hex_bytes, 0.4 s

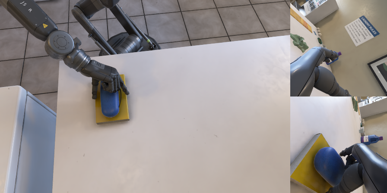R -115 595 280, 12 85 -51, 99 -7 13, 71, tips 16 -13 123, 16 102 125, 6 45 69, -10 41 61, -22 40 55. L 223 223 605, -11 -16 -98, -99 -5 12, 96, tips 15 12 123, 21 -106 124, 4 -106 125, -13 -107 122, -28 -104 102. Camera 639, 0 91 41, 100 0 0

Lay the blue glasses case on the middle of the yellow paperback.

65B8395508008008003D77FC84C8267FF8147FD8007F48248017FF8107FC7FD80F8027FD7FA800800800000800800800800800800800800800800800800800800800
